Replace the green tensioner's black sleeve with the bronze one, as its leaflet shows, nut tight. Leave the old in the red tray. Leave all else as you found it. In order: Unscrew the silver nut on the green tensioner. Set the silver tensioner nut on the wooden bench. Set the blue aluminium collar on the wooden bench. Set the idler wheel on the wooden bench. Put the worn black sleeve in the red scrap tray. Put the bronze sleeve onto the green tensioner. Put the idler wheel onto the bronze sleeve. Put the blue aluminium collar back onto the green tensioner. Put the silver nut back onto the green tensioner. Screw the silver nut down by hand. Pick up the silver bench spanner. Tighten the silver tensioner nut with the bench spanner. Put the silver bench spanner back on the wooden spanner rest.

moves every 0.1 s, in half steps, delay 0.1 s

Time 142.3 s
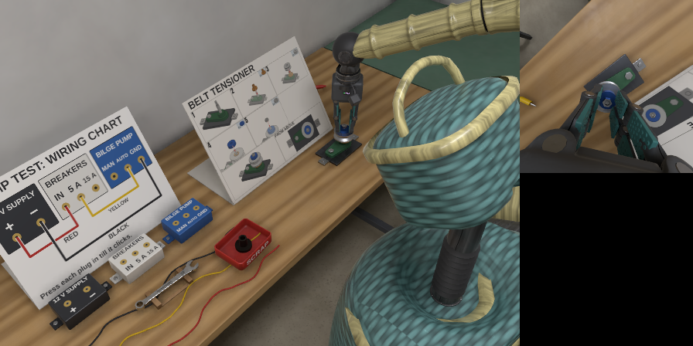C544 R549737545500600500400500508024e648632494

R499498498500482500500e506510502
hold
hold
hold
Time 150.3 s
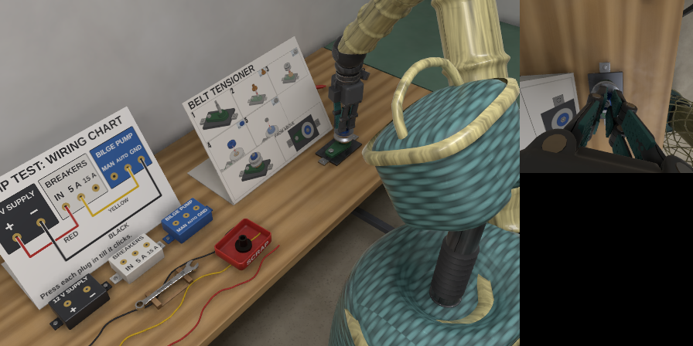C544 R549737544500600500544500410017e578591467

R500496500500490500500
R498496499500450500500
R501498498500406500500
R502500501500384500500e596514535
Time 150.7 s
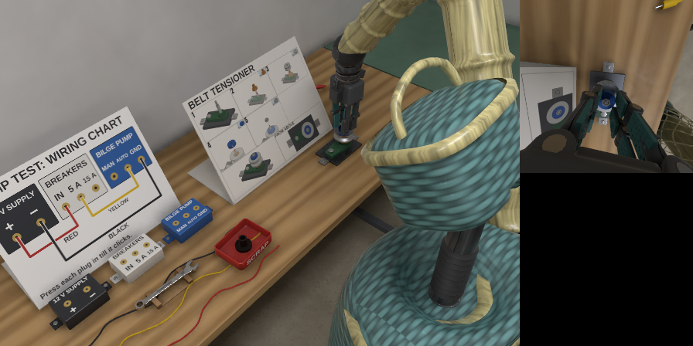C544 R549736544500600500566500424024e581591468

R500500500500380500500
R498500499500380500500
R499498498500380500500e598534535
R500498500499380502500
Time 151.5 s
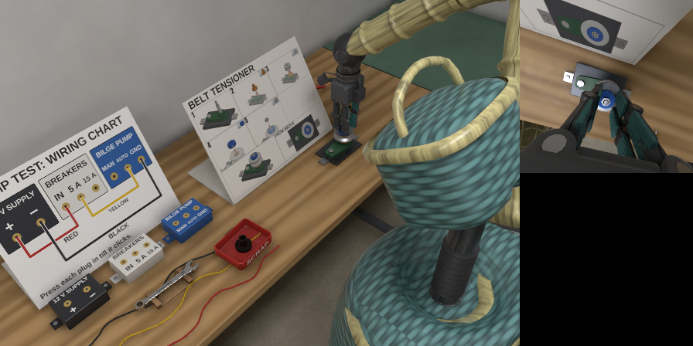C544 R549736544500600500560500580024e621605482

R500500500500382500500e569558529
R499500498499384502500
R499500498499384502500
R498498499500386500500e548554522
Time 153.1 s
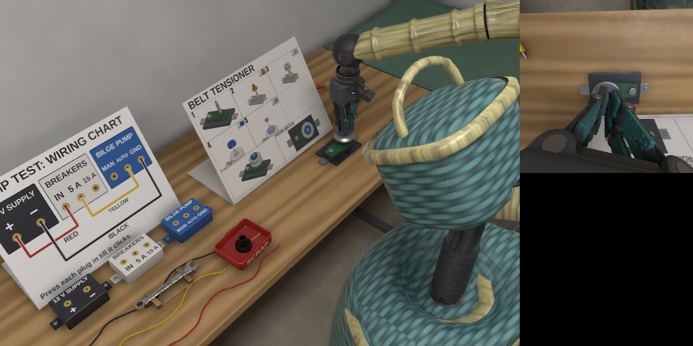C544 R549737544500600500411500454006e652639496

hold
R500498500500544500500e495490496
R500498500501590498500e488476492
R500498500501608498500
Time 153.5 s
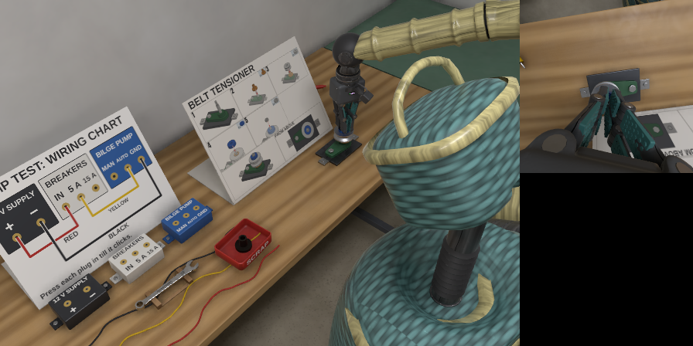C544 R549737544500600499404499473006e651638496

R500498500501608498500
R500498500501608498500e475458486
R500498500501608498500
R500498500501610498500e467454484
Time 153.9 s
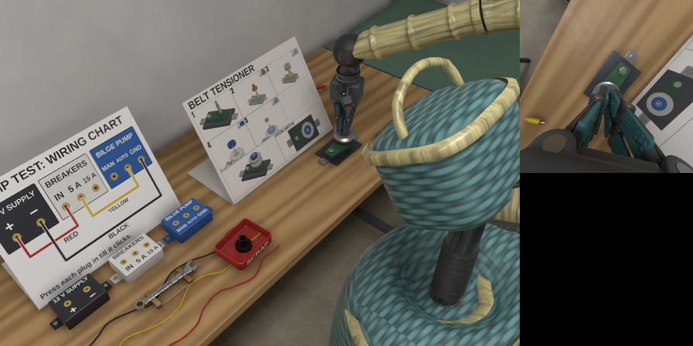C544 R549737544499600500414500550006e647631494

R500498500501612498500
R500498500501612498500
R500498500499614498500e450444479
R500498500499612498500
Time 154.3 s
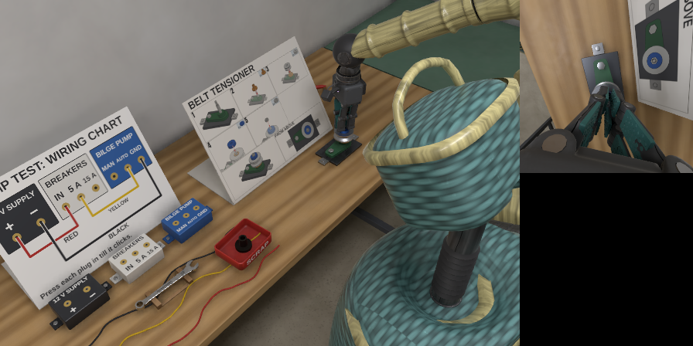C544 R549737544499600500479500598006e639620490

R502498499501612498500e441446474
R502498499501612498500
R502498499499612498500
R501498498499614498500e421448471
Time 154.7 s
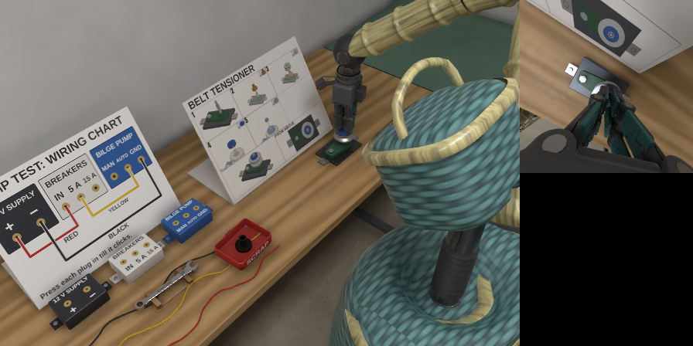C544 R549737544499600500558501581006e627609485

R501498498499614498500
R502498499499600498500
R502498499499582498500e432468476
R501498498499572498500e441476481
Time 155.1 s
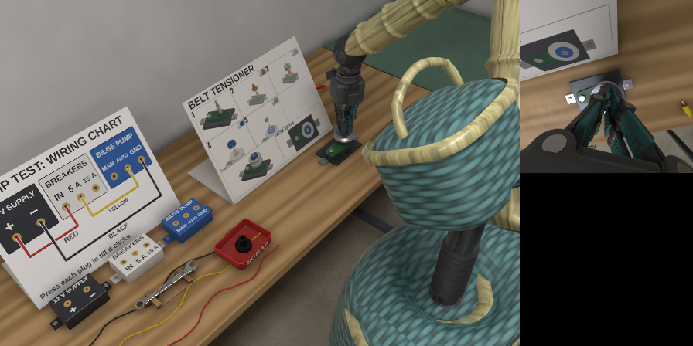C544 R549737544499600500598501517006e611599478

R501498498499570498500
R501498498501572498500e444482479
R501498498501572498500
R501498498498570499500
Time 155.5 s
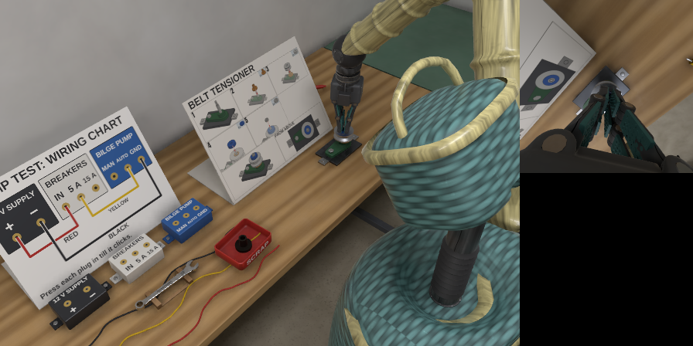C544 R549737544500600500594500465006e599595474

R500498500498570499500
R500500500501572498500
R500500500501572498500
R500500500501552498500
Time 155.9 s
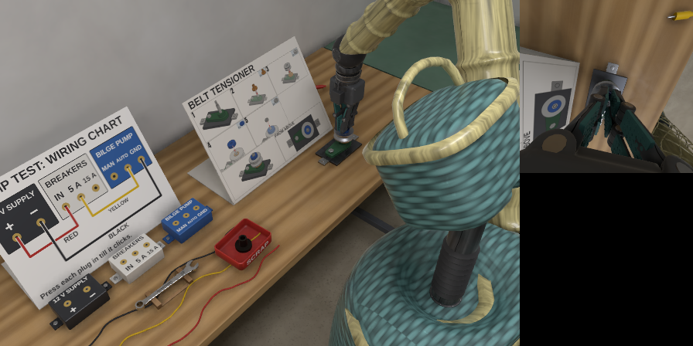C544 R549737544500600500565500424006e587592470

R500500500500526500500
R500500500500510500500
hold
hold
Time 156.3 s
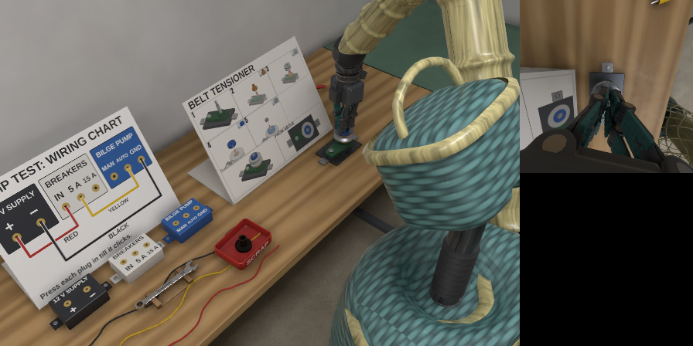C544 R549737544500600500552500415006e581592468

R500500500500498500500e508500502
R500500500500490500522e513500504
R500500500500486500500e513502504
R500500500500484500500
R501502498500488500500
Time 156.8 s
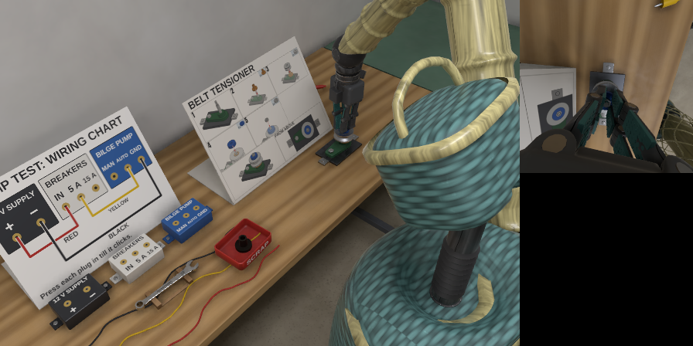C544 R549737545500600500558500418023e583592469

R500500500
R501486498
R499468498
R499468498e524490490
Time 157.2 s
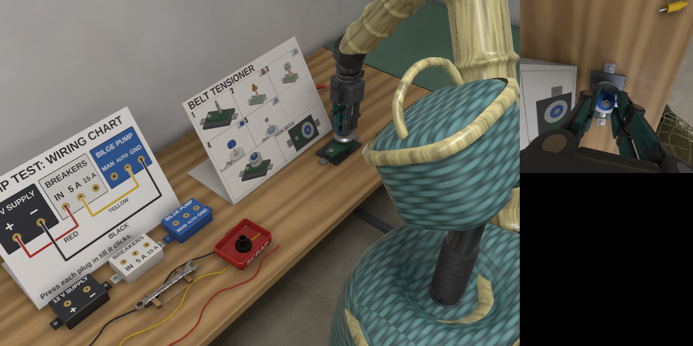C544 R549736545500600500562500421028e584592469

Re543500509
Re553508520
Re555512520
R498498499e555514520
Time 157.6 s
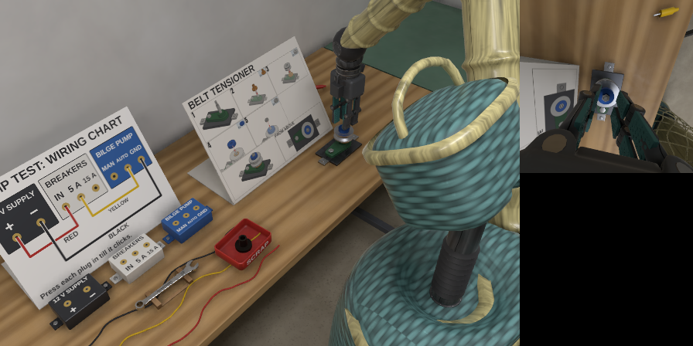C544 R549732544500600500562500421028e592591469

Re556516521
Re556518521
Re556522521
Re556524521
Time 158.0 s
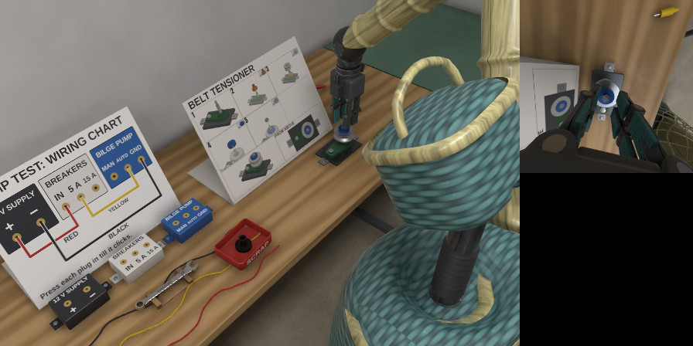C544 R549732544500600500562500421028e604594473

Re556526523
Re556528523
Re556532523
R499500498500500500508e556534523
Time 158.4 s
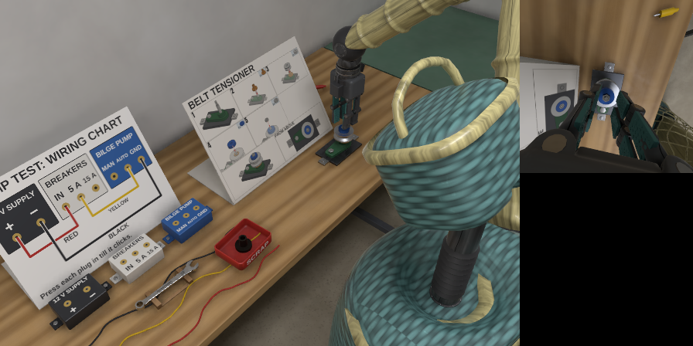C544 R549732544500600500562500421028e616599478

R490490472e534512504
R476480441e508482479
R460480415500498500500e482466468
R449490406e467466470
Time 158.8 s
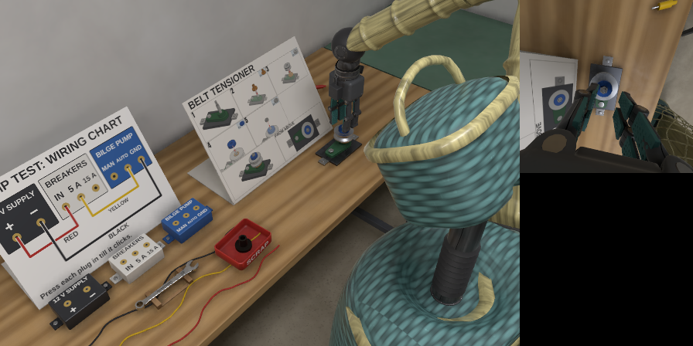C544 R547731539500600500562500421036e623601478

R439500411e453470476
R429504421500498500500e441476482
R423502423e436480485
R419500422e434482485
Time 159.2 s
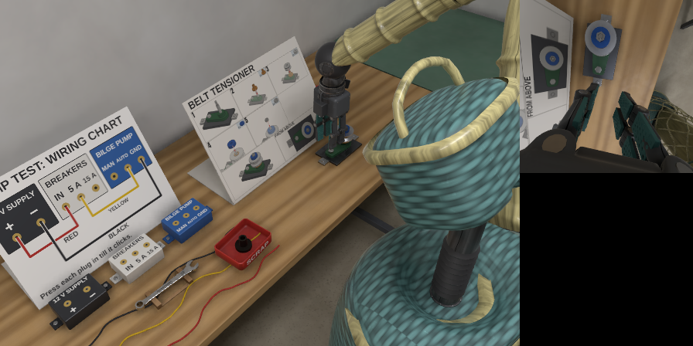C544 R534730520500600500563500422036e613594472

R420500424498498499500e432484484
R421502427e430486483
R421502427e430486482
R420502424499498502500e431488480
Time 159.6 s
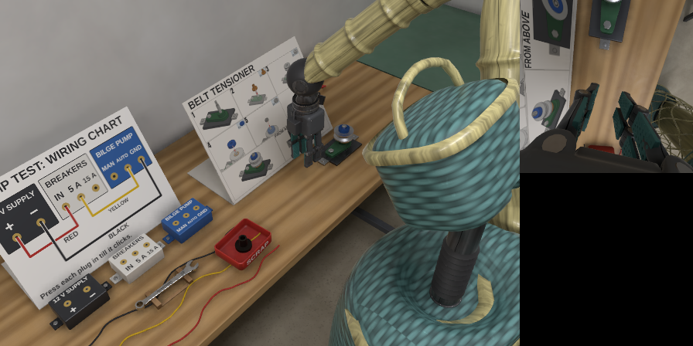C544 R517730504501600500564500423036e597590468

R420500424e432490478
R420500424499498502500e430492477
R420502424e428494475
R420502426e428498475
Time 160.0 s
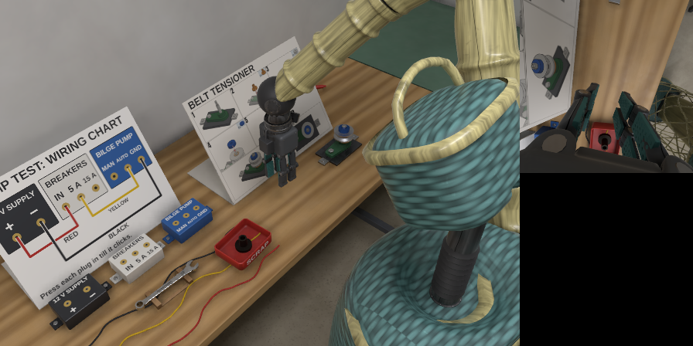C544 R500730488501600501565500424036e581588463

R420500426498498501500e431500473
R420500424e429502471
R420502424500498500500e430504469
R420502426
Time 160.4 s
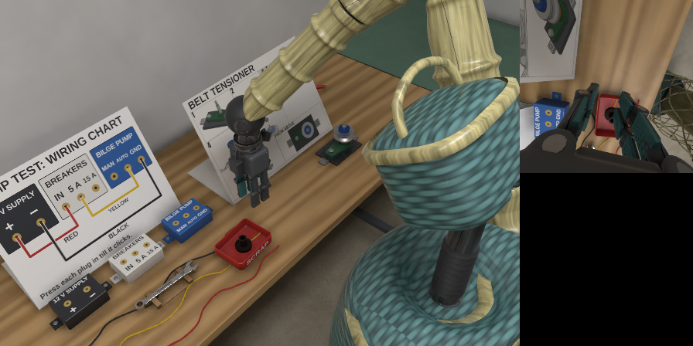C544 R483731471500600500565500424036e565587456

R420502426499498502500
R420500426e436508469
R422500425499498502500e438512469
R421502427e437514465
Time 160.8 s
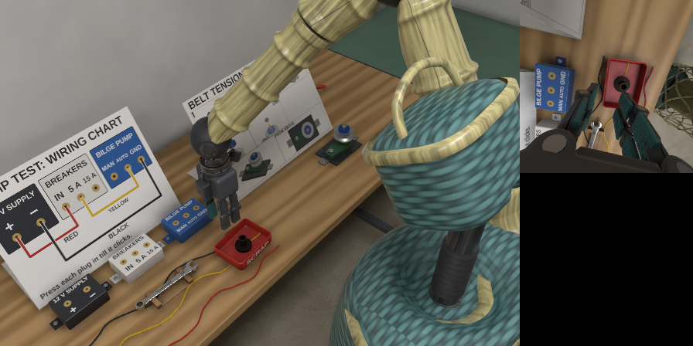C544 R465731455501600500566500425036e550588448

R420502424499498502500e436516462
R420502424e438516463
R423502427498498499500
R426506432
